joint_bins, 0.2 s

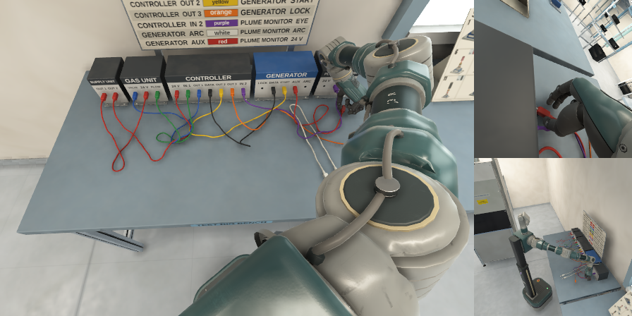R joints 65 68 -105 39 -97 86 -50, 307 -705 823, -7 3 -100, -91 -42 6, 23, tips 16 28 125, 24 66 126, 6 66 126, -10 40 66, -21 39 59. Torso joints 736. Base. Head -37 60. Camera 105 -47 1440, 39 -30 -87, -61 -79 0

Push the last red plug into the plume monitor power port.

127 128 128 128 129 127 128 62 128 128 128 128 128 128 128 128 128 128 128 128 128 128 128 128 128 128 128 128 128
